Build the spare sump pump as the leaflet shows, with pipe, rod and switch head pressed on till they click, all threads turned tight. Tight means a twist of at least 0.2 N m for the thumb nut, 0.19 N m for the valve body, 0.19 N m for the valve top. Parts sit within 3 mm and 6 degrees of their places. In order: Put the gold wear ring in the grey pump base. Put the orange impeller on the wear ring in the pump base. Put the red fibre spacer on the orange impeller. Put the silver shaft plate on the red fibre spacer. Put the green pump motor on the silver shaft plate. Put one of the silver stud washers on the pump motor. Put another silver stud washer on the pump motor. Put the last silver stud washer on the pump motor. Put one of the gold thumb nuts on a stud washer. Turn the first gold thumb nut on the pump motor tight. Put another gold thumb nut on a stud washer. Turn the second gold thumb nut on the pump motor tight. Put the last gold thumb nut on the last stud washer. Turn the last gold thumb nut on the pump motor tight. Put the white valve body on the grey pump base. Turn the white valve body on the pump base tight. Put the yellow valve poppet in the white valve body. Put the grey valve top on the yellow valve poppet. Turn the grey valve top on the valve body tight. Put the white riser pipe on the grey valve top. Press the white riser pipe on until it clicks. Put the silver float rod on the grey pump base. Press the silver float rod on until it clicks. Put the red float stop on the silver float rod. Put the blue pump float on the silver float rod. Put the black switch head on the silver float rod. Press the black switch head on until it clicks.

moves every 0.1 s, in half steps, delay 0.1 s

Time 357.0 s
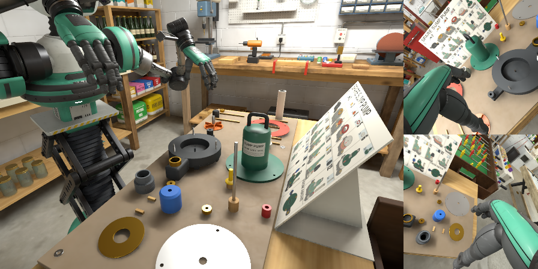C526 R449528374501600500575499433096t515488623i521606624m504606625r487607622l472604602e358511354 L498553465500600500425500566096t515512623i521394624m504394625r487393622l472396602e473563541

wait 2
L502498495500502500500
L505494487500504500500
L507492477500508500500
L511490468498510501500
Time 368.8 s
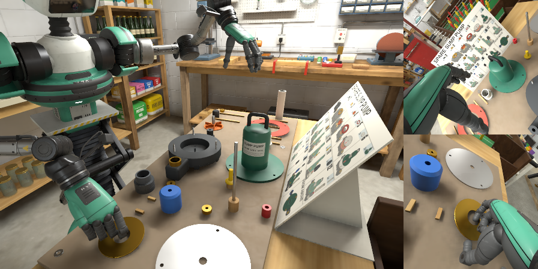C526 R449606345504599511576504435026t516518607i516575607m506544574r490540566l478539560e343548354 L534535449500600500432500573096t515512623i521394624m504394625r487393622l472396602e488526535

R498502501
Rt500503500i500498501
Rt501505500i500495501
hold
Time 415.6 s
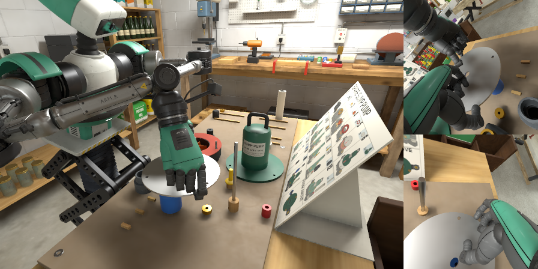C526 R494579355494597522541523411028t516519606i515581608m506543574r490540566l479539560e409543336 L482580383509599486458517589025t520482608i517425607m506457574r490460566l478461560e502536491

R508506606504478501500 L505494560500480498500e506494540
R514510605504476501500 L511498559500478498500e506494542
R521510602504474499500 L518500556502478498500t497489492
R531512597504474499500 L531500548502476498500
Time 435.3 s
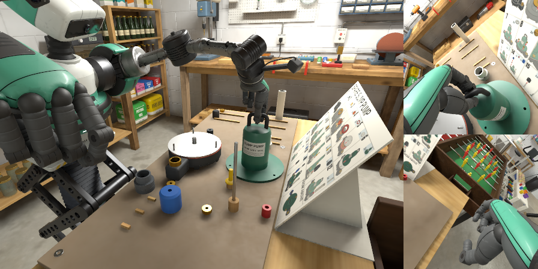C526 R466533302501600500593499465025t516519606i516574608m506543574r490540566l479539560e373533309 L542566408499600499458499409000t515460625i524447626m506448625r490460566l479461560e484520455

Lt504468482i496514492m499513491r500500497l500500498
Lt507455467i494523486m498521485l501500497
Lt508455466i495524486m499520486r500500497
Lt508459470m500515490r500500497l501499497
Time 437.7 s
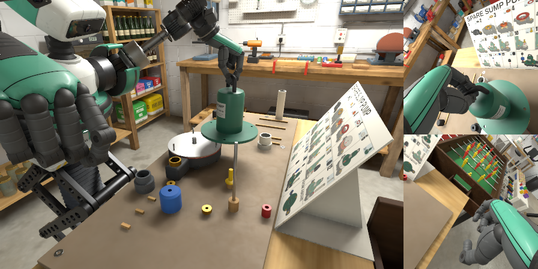C526 R466533302500600500594499465025t516519606i516574608m506543574r490540566l479539560e373533309 L519539421500600500402500481000t516452621i524448624m505456620r490457556l478459551e479502502

L434488520500546500500e487516561
L438492515500542500500e492522552
L441494513500538502500e494524543
L447496508500536502500e492518538
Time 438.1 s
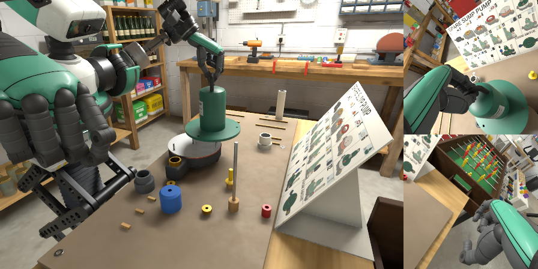C526 R466533302501600500594499465025t516519606i516574608m506543574r490540566l479539560e373533309 L506540425500600500401500514000t516452621i524448624m505456620r490457556l478459551e477507514

L453498507500532500500e491514532
L462498504500526500500e494512525
L472498502500520500500e496510517
L480496501500514500500e498508512
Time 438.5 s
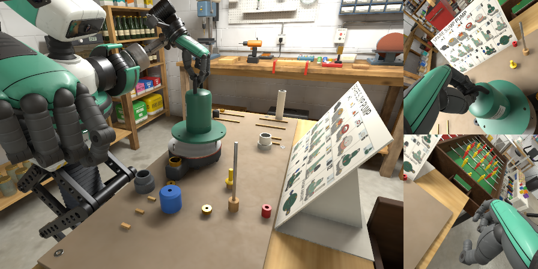C526 R466533302501600500594499465025t516519606i516574608m506543574r490540566l479539560e373533309 L497542426500600501407500536000t516452621i524448624m505456620r490457556l478459551e476511519

L486492500500510500500e498504510
L490492500e497498507
L492490501500502500500e499500506
L494488501e500500502
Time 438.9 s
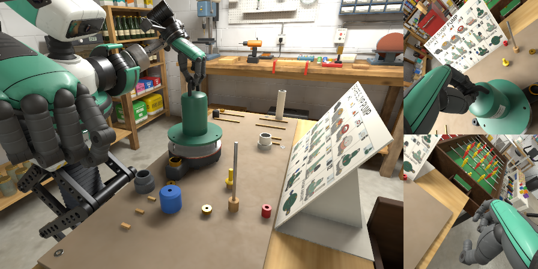C526 R466533302500600500593499465025t516519606i516574608m506543574r490540566l479539560e373533309 L494544426499600501409499542000t516452621i524448624m505456620r490457556l478459551e475512521

Le498498502
hold
hold
L498486500498500498500
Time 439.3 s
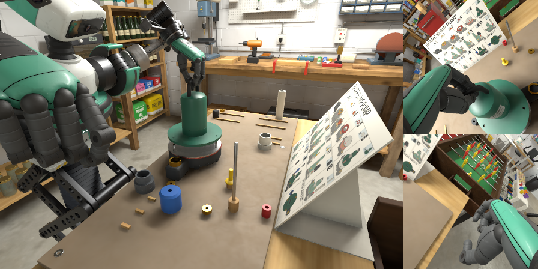C526 R466533302500600500594499465025t516519606i516574608m506543574r490540566l479539560e373533309 L494544426499600501409499542000t516452621i524448624m505456620r490457556l478459551e475512521

hold
L496488501
L496492501
L496496501500498500500
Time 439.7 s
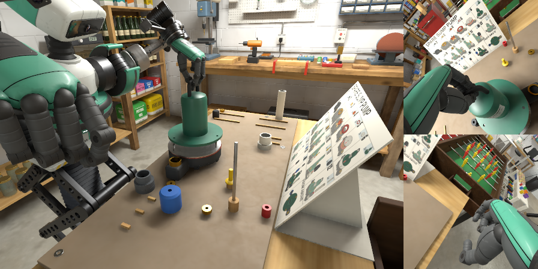C526 R466533302501600500594499465025t516519606i516574608m506543574r490540566l479539560e373533309 L494544426500600500409500542000t516452621i524448624m505456620r490457556l478459551e475512521

L496496501
L496496501500498498500
L496498503500498498500
L496502503e498498500
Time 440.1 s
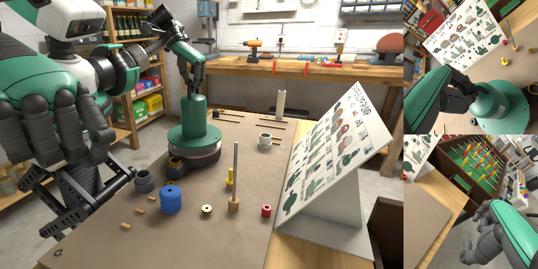C526 R466533302500600500594499465025t516519606i516574608m506543574r490540566l479539560e373533309 L494546426500600500409500541000t516452621i524448624m505456620r490457556l478459551e476513521

L496504501500498500500e499498504
L494508501e502502498
L496514501t508460469e502504500
L496516501m499513491e502506502
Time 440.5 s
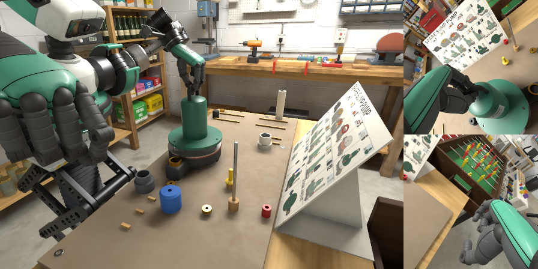C526 R466533302501600500594499465025t516519606i516574608m506543574r490540566l479539560e373533309 L494548426500600500408500540000t516450620i524448624m505458618r490457556l478459551e476513521

L498514500t508464472i493525486m499508495e500502502
L500516500e502504500
L500512500t508467474i494523487m499509494e502504500
L502524500t504481489i497511495m500505498e502504500
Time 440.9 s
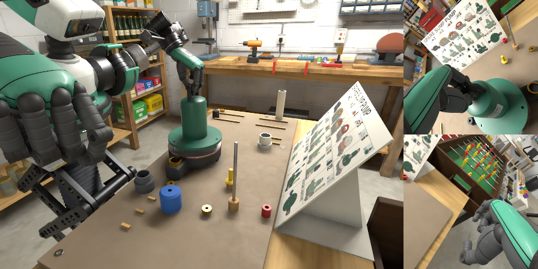C526 R465533302501600500593499465025t516519606i516574608m506543574r490540566l479539560e373533309 L493550426501600499408501540000t515447619i524451624m505460617r490457556l478459551e476514521

Lt500499500i500499500m500500501
Lt500501500i500499500m500499500
Lt500500499i499499499m500498499
Lt499500499i499499499m500498499
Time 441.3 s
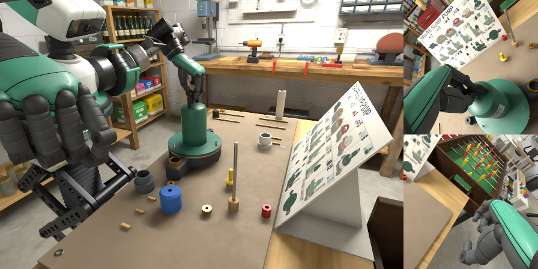C526 R466533302500600500594499465025t516519606i516574608m506543574r490540566l479539560e373533309 L494554426499600500408499540000t516450620i525447625m505459618r490457556l478459551e476514522

Lt499501499i499499499m500497500
Lt499514502i499492500m501484504r500502503l500500502
Lt500527504i501486501m501472507r500503504l500501503
Lt500528504m501466508r500502507l501503504
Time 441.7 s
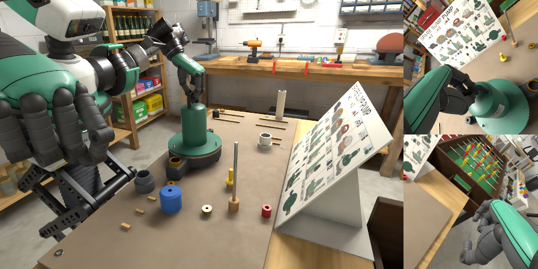C526 R466533302501600500594499465025t516519606i516574608m506543574r490540566l479539560e373533309 L494553426500600500408500540000t517454620i524441624m505452618r490458557l478459552e476514521

Lt500516502i500492501m500484504l501502505
Lt500504501m500497502r500500503l500500503
Lt499499501m500504500r500500502l500500503
Lt499499501i499500500r500500502
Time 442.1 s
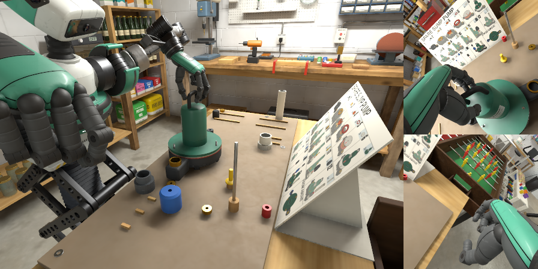C526 R466533302501600500593499465025t516519606i516574608m506543574r490540566l479539560e373533309 L494553426500600500408500540031t516476624i524431625m506429625r490459563l478461557e476514521

Lr500500502
Lr500500502l501500501
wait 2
L500492502
L500484502
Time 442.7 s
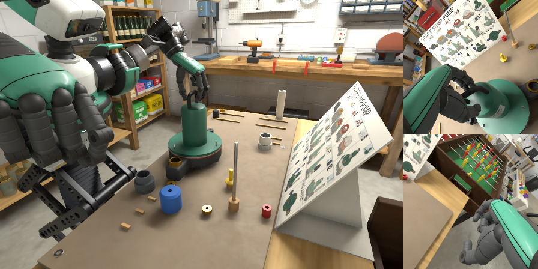C526 R466533302501600500594499465025t516519606i516574608m506543574r490540566l479539560e373533309 L494553426500600500408500540029t515475624i524431625m506430625r490460566l479461559e476514521

L498474500
L498470500
L500472500
L500480500
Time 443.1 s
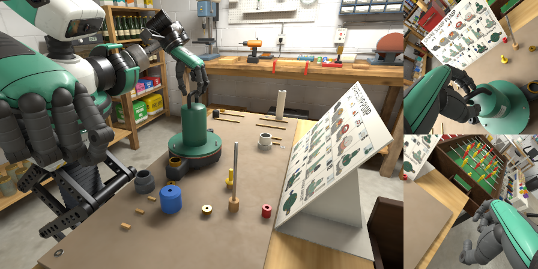C526 R466533302501600500594499465025t516519606i516574608m506543574r490540566l479539560e373533309 L494548426500600500408500540029t515475624i524431625m506430625r490460566l479461559e475512521

L500490500
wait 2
Li500499500
Lt500504501i500494502m500504498
Lt500515502i498482503m499516487
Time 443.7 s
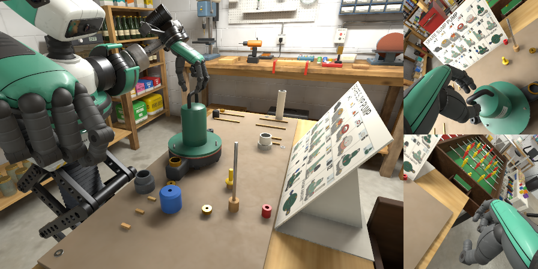C526 R466533302501600500594499465025t516519606i516574608m506543574r490540566l479539560e373533309 L494546426500600500408500540030t515476624i524431625m506431625r490460566l479461559e475512521

Lt500527500i494472500m499525469
Lt500531498i493471497m500521460
Lt500523497i494481496m501509468
Lm501501480
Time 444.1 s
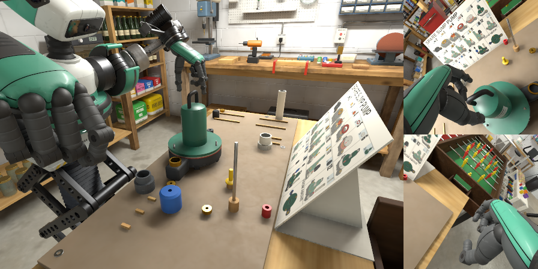C526 R466533302501600500594499465025t516519606i516574608m506543574r490540566l479539560e373533309 L494546426500600500408500540061t515505625i518400625m505457588r490460566l479461559e475512521

Lt500504499i498497499m501500491
hold
L500498500t500498501i499508502
L505488503500496500500t500492501i500512502
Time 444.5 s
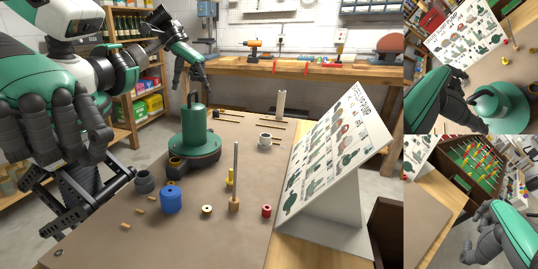C526 R466533302501600500594499465025t516519606i516574608m506543574r490540566l479539560e373533309 L494546426500600500408500540071t515512623i515394624m506457575r490460566l479461559e475512521

L515478508500492500500t500489501i500511501
L540482524500488500500t500488500i500511496
L563494545500484498500t500490497i500511490
L574510562500482500500t500489490i501513483
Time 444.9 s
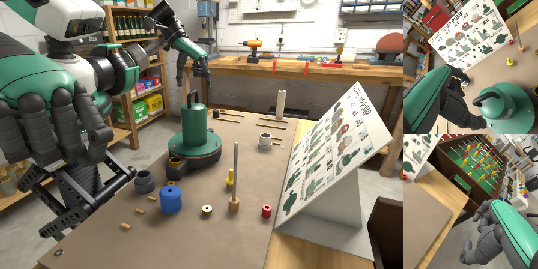C526 R466533302501600500594499465025t516519606i516574608m506543574r490540566l479539560e373533309 L500543430500600500406500534050t515499624i515411624m506457575r490460566l479461559e474514523

L575524570500484500500t501487483i501511486e482534541
L572532572500486498500i501510492e477536546
L568534573500486498500t501490491i501510498
L564538575500488500500t501489497i501505500
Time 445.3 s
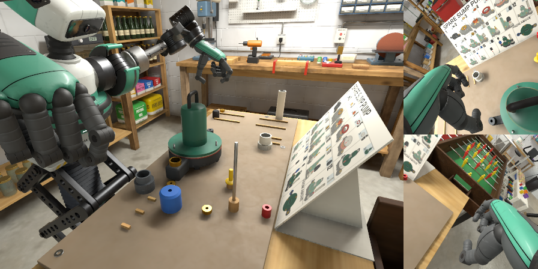C526 R466533302501600500594499465025t516519606i516574608m506543574r490540566l479539560e373533309 L516548445500600500403500522028t516485608i516426608m506457575r490460566l479461559e470522533

L564540577500490500500t500495500i500501500
L562540578502490498500t500494498i501508497m500500498r500500499l500500499
L562540576502490498500t499503500i500502500m500500499r500501500l500500501
L560542576500490500500t500500499
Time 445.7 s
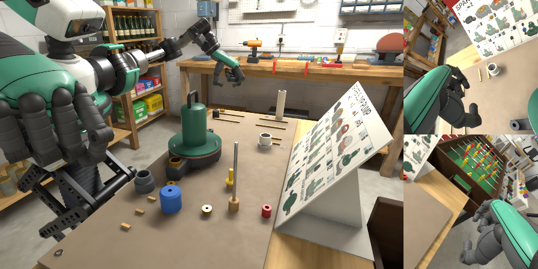C526 R466533302501600500594499465025t516519606i516574608m506543574r490540566l479539560e373533309 L529557462500600500401500514016t517476606i517433607m506457574r490460566l479461559e465531540

L560544576500492500500t500497499i500502499r499500500l500500501
L560544576500492498500t501486496i502512495m500500498r500499498l500500498
L560546574500492498500t501499500i500499500m500500501r500499500l500500499
L560546574500492498500t500502501r500500501l501500500
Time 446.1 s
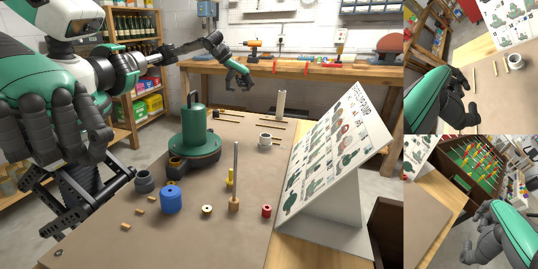C526 R466533302501600500594499465025t516519606i516574608m506543574r490540566l479539560e373533309 L542567479500600500400500508006t517470604i518440605m506457573r490460565l479461559e460536543

L560546574500492498500l500500501
L561546572502494498500t500502501
L563548571502494500500
L563550567500492500500
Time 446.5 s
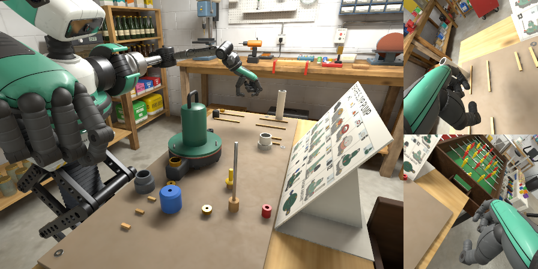C526 R466533302501600500594499465025t516519606i516574608m506543574r490540566l479539560e373533309 L555577496500600500400500503015t517474606i517432607m506457575r490460566l478461560e461538543

L564552565500492498500
L568554561500492498500e529490479
L569556554500492498500e538484470
L569556542500492498500e546490457
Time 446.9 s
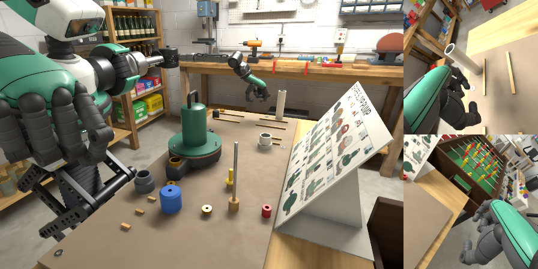C526 R466533302501600500593499465025t516519606i516574608m506543574r490540566l479539560e373533309 L569589510499600499400499497015t517474606i517432607m506457575r490460566l478461560e467536538

L565558529502492498500
L546548509
L524534498500496498500
L509516495
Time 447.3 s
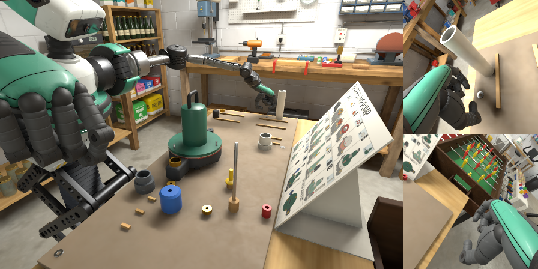C526 R466533302501600500594499465025t516519606i516574608m506543574r490540566l479539560e373533309 L581601516499600500400499493015t517474606i517432607m506457575r490460566l478461560e475537530

hold
hold
hold
L502512498
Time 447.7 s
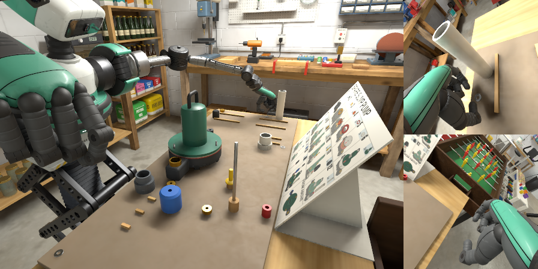C526 R466533302501600500594499465025t516519606i516574608m506543574r490540566l479539560e373533309 L581602515500600500400500492015t517474606i517432607m506457575r490460566l478461560e475537530

L502524498
L500528500
L500526500
L500516500
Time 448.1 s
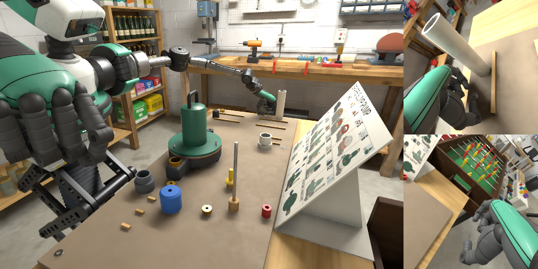C526 R466533302501600500594499465025t516519606i516574608m506543574r490540566l479539560e373533309 L582607515500600500400500492015t517474606i517432607m506457575r490460566l478461560e477539528

L500504500
Li500499501
Lt500497500i500502501
Lt500495500i500504501
hold
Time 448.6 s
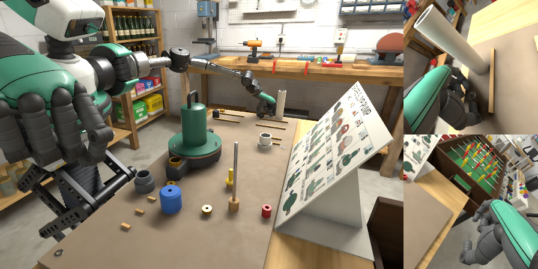C526 R466533302501600500594499465025t516519606i516574608m506543574r490540566l479539560e373533309 L582608515500600500400500492013t517473606i517433607m506457575r490460566l478461560e477539528

Li500505500
Lt500498500i500505500
Li500505500
Lt500498500i500505500
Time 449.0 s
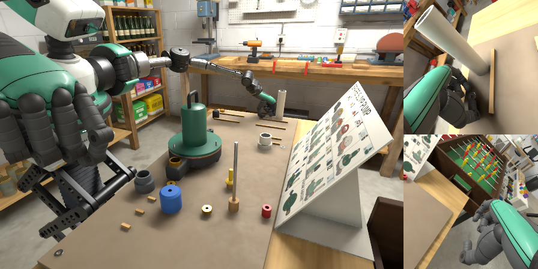C526 R466533302501600500593499465025t516519606i516574608m506543574r490540566l479539560e373533309 L582608515500600500400500491007t517469606i518437608m506457575r490460566l478461560e477539528

Lt500498500i500505500
Lt500497500i500505500
Lt500497500i500502500
Lt501500499m500500499r500500499
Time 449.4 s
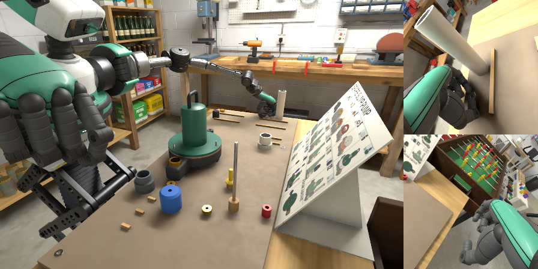C526 R466533302501600500594499465025t516519606i516574608m506543574r490540566l479539560e373533309 L582608515500600499400500491004t517467607i518440608m506457575r490460566l478461560e477539528

Lt501498498i501504498m500500497r500500497l501500497
hold
Lt500496498i501505498m500500497r500500497
Lm500500497r500500497l501499497
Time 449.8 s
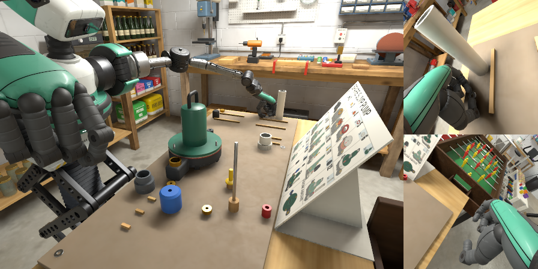C526 R466533302501600500594499465025t516519606i516574608m506543574r490540566l479539560e373533309 L582608515500600500400500491004t518467606i518440608m507457572r490460564l479461557e477539528

Lm500500497
Lm500500497r500500497
L498500500m500500497r500499497l500500498
L498490500
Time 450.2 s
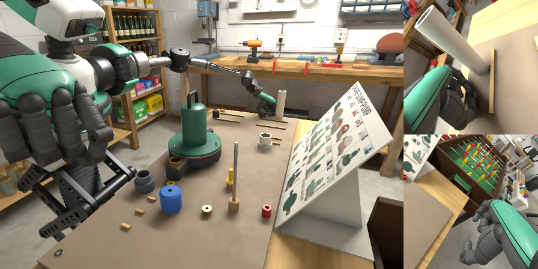C526 R466533302501600500594499465025t516519606i516574608m506543574r490540566l479539560e373533309 L582608515500600500400500491004t518467606i518440608m507457568r490460560l479460554e477539528

L496474501500502500500m500500497l500499498
L482460501500512500500
L460458502500524502500t500497498i501504498m500499498r500499499
L434466492500534500500t500498499m500499500
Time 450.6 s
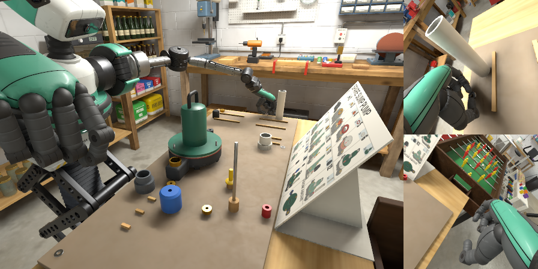C526 R466533302501600500594499465025t516519606i516574608m506543574r490540566l479539560e373533309 L579602515500600500400500498004t518467606i518440608m507457565r490459558l479459552e472538534

L414476477500540500500t500497499r500499500l500500501
L407484461500546502500
L411486447500548502500t500496498
L419488433498550502500r500499499l500500499
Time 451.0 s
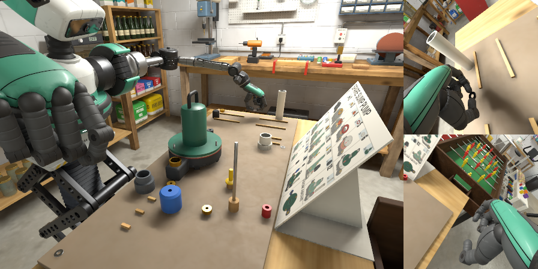C526 R466533302501600500594499465025t516519606i516574608m506543574r490540566l479539560e373533309 L561597509500600501404500528004t518467607i519441608m507456565r490458558l478459553e458540545

L424488424498550502500
L429486420498552502500m500500499
L435486417498552502500
L441486414498552502500
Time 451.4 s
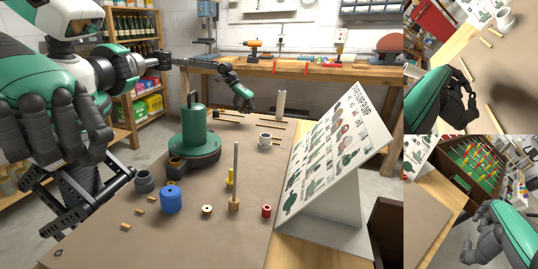C526 R466533302501600500594499465025t516519606i516574608m506543574r490540566l479539560e373533309 L546594492501600501421500562004t518467607i519440608m507456565r490457557l478459552e454541547

L444486411500552502500
L448484409500550502500
L451482406498550502500
L453482406498552502500
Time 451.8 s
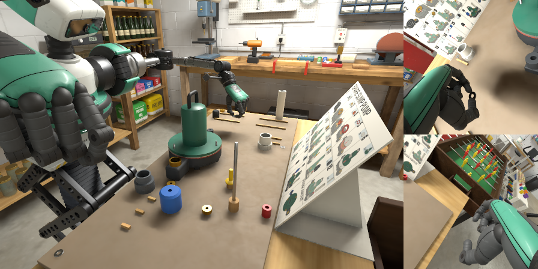C526 R466533302501600500594499465025t516519606i516574608m506543574r490540566l479539560e373533309 L534591473500600501450499587004t518467607i519440608m507456564r490457557l478459552e459539544

Re500500498 L455482406498550500500e547476465
L457482405498550500500e551468460
L461482405500550500500
L461486405500550502500
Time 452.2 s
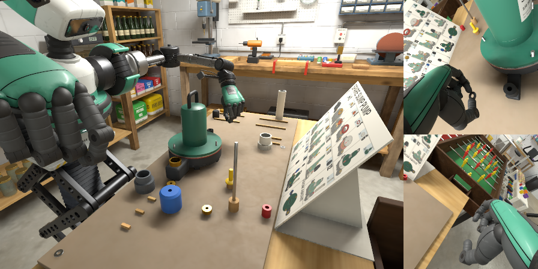C526 R466533302501600500593499465025t516519606i516574608m506543574r490540566l479539560e373534309 L525587452501600500487500599004t518467607i519440608m507456564r490457557l478459552e470534535

L463484402498550502500
L465488402498550500500
L465492404500548500500e550482418
L469498414500544500500e544488417
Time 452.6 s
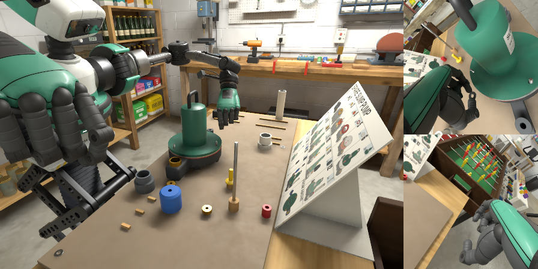C526 R466533302501600500593499465025t516519606i516574608m506543574r490540566l479539560e373534309 L518584430500600500525500597004t518467607i519440608m507456564r490457557l478459552e482530519

L475506429498540500500e534500428
L483514456498530500500e523506448
L493516479500518500500
hold
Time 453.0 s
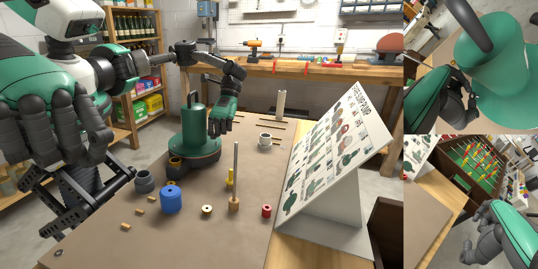C526 R466533302501600500593499465025t516519606i516574608m506543574r490540566l479539560e373533309 L514586417500600500550500587004t518467607i519440608m507456564r490457557l478459552e488530507

L498504500
L500500500498500500500
L500500500
hold
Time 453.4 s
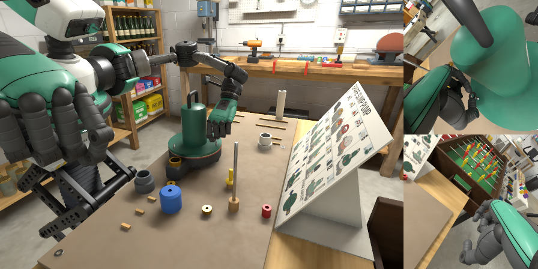C526 R466533302501600500594499465025t516519606i516574608m506543574r490540566l479539560e373533309 L513587416500600500551500586004t518467607i519440608m507456564r490457557l478459552e488531507

hold
L500504502
L500508502
L500510502
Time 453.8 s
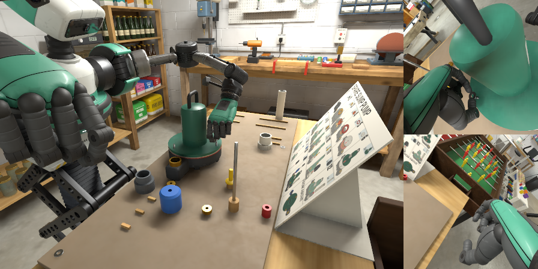C526 R466533302501600500593499465025t516519606i516574608m506543574r490540566l479539560e373533309 L513588416500600500551500586004t518467607i519440608m507456564r490457557l478459552e488531507

L500510500
L498512500
L498514500
L500516502
